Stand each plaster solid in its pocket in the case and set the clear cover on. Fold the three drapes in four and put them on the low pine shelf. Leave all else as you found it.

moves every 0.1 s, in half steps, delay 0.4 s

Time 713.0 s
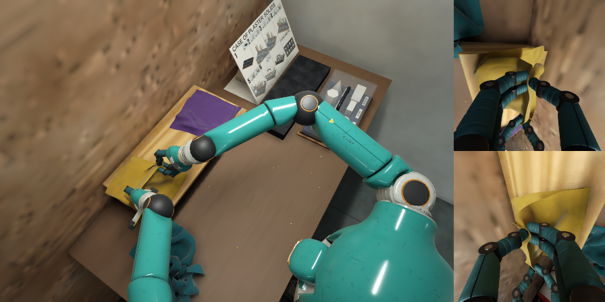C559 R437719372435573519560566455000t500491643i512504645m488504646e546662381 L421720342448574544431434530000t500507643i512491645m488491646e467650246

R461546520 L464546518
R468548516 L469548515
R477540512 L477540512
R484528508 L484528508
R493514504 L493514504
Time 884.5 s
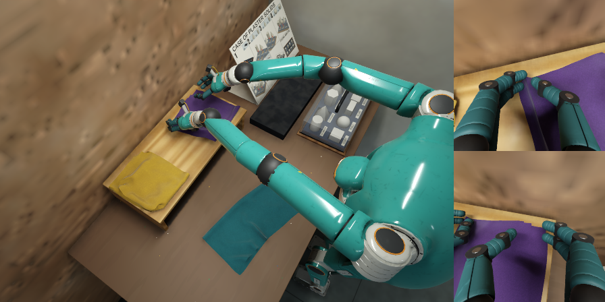C559 R462734466425562523529501596041t500470646i512529646m488529647e578686440 L438743430432562539564526572007t500511646i512489647m488484648e525692350

Li500506499
Li500505499m500511498
L501502502m500512498
L503502505m500512497e509506506
L505498508t500493497i500507497m500510496e510508508
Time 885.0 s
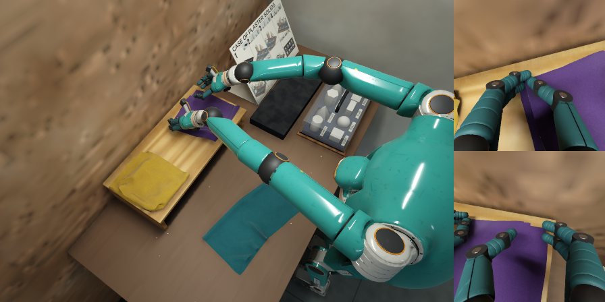C559 R462734466424562523529501596041t500470646i512529646m488529647e579686440 L438743430430561538564529572000t500504647i512495648m488486649e526692351

L508492509502500496500t500483491i500515493m500516492
L503484505502500496500t500475484i500521488m500522488
L503480505t500478487i500518491m500519490
L505484504501502497500t500485492i500511494m500514493
L502488503t500487493i500510495m500513494
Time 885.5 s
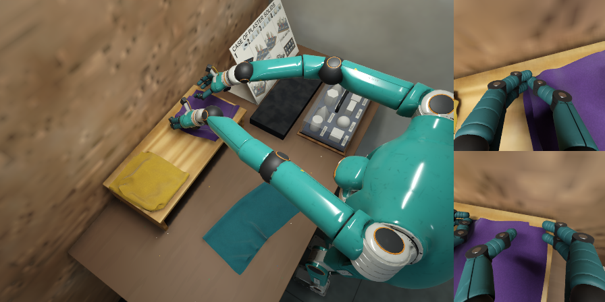C559 R462734466425562523529501596041t500470646i512529646m488529647e579686440 L439742431431562538564528572000t500504647i512497648m488492649e527693352

L501492502502500499500i500510495
hold
hold
hold
hold
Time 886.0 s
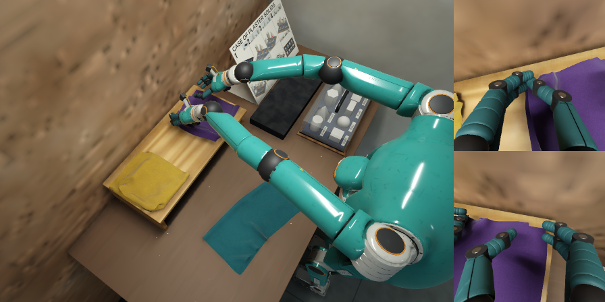C559 R462734466424561523529501596041t500470646i512529646m488529647e579686440 L440738432432563539565526571000t500503646i512499647m488492648e525689352

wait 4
Le499508498
L499502498
hold
hold
Le499510498
hold
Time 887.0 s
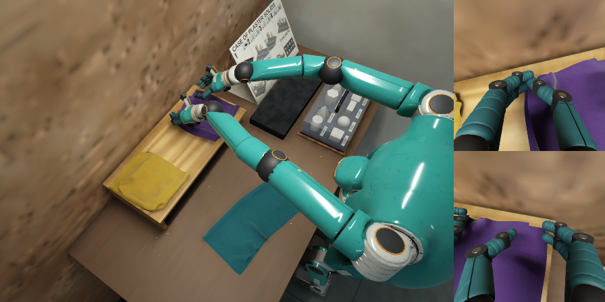C559 R462734466424562523529501596041t500470646i512529646m488529647e579686440 L440738432433563539565525572000t500503646i512499647m488492648e525689351

hold
hold
Le502510499
hold
Rt500504500i500497500m500497500
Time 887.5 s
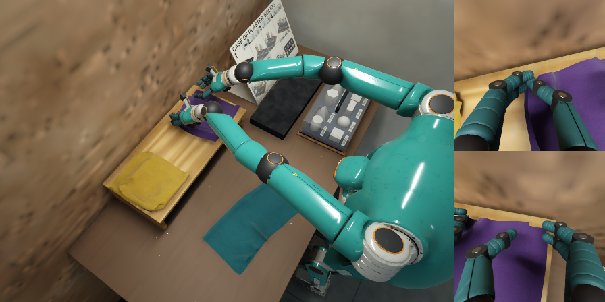C559 R462734466425562523529501596041t500470646i512529646m488529647e579686440 L440738432433563539565525572000t500503646i512499647m488492648e524690350

R499500498t500506500i500495500m500495500 L500500500500502500500
R496500498498498504500t500506500 L502500503502508499500
R493500497494496506500t500506500i500495500m500495500 L503500505502512496500e484510482
R493502497493496507500t500506500i500495500m500495500 L506500510504514495500
R493500497494496509500t500506500i500495500m500495500 L508500512504516495500
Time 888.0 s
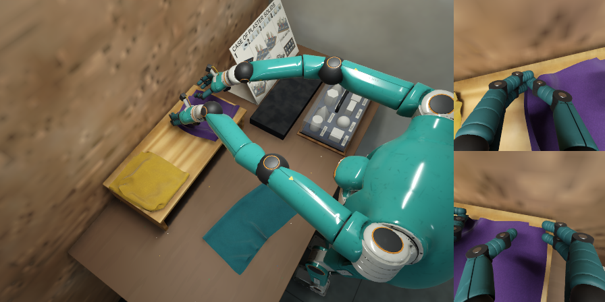C559 R462734466425562523529501596038t500472646i512527646m488528647e579686440 L440737432433562539565525571000t500503646i512499647m488492648e524691350

R492500498494494509500t500506500i500495500m500495500 L506498510505518497500
R491500496493494507500t500506500i500495500m500495500 L506500510505518497500
R492502495493496507500t500506500i500495500m500495500 L504502510505516497500
R491502494495496508500t500506500i500495500m500495500 L506504510503512498500
R492506495496498505500t500506500i500495500m500495500 L507506507501508497500
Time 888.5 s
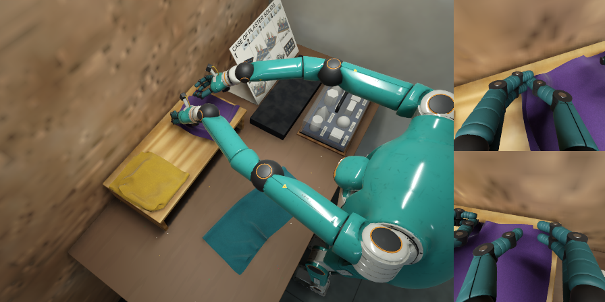C559 R460734465420558517525507596021t500482646i512520646m488520647e579689440 L441737434440564549575521563000t500503646i512499647m488492648e521693346

R491508494t500506500i500495500m500495500 L504508507
R490506492t500505500i500495500m500495500 L504506507
R490508492i500495500m500495500 L506510506
R491508494i500495500m500495500 L505512504e524492527
R494506494i500495500m500495500 L502510503e523492525
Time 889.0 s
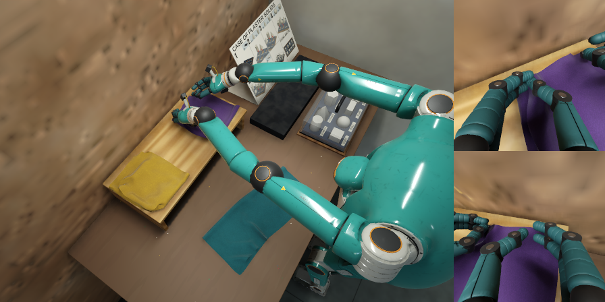C559 R458735464417554511521514597005t500491646i512513647m488513647e578693438 L443738437448564557582517555000t500503646i512499647m488492648e520694345

R495504496t500503498i500498499m500498499 L504506502e511500510
Rt500511495i500493497m500493497
Rt500517490i500488493m500488493 L500500500
Rt500520488i500484492m500484492
Rt500513493i500490495m500490495
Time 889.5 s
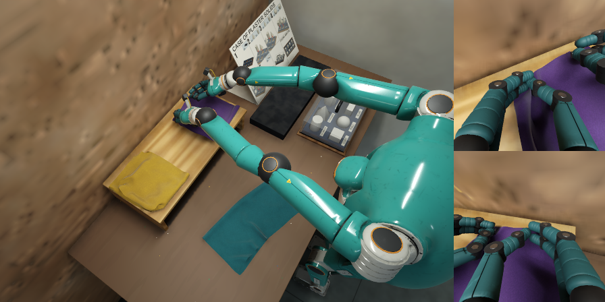C559 R456737462416554511521514597000t500494646i512506647m488506647e575694433 L444741438448564557582517555000t500503646i512499647m488492648e526692351

Rt500505497i500496498m500495498
R500500500t500498501i500502501m500501501
Rm500501501
Rt500499500m500501500 L500502500
L500504500
L500506500
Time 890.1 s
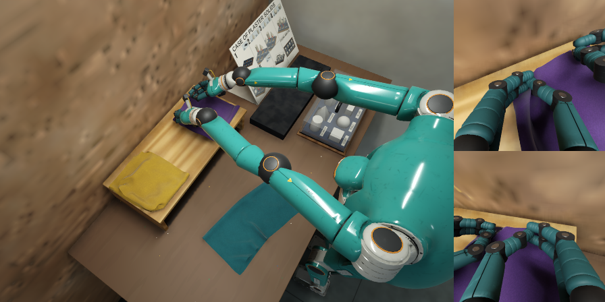C559 R455737461416554511521514597000t500499644i512504645m488504645e574695432 L444741438448563557582517555000t500503646i512499647m488492648e526692351

L500508500
Lt500485492i500511494m500514493
Lt500483490i500513493m500516492
Rt500501500 Lt500481489i500515492m500518491
L499508498t500479487i500517491m500520490
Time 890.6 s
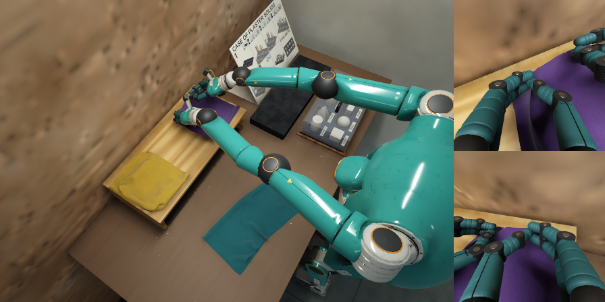C559 R455737461416554511521514597000t500497644i512506646m488506646e574695432 L444741438448563557582518555000t500503646i512499647m488492648e525693351

Ri500499500m500499500 Lt500477486i500518490m500522490
Rt500501500 Lt500475484i500520488m500523488
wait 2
R498502501 Li500519489
R497508499
R496512498
R494510499
R494508499
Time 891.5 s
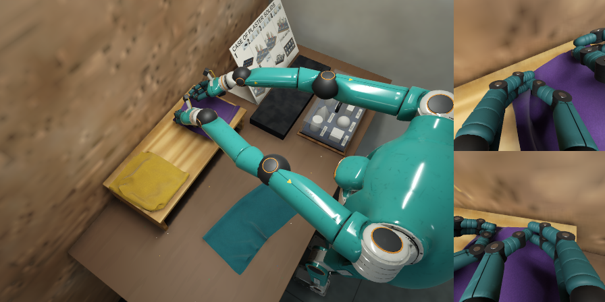C559 R455737461416554511521514597000t500497644i512506646m488506646e574695432 L444742438448563558582518555000t500502645i512500646m488492648e525693351

R497506499
R498504501
hold
R498502501
R499504498
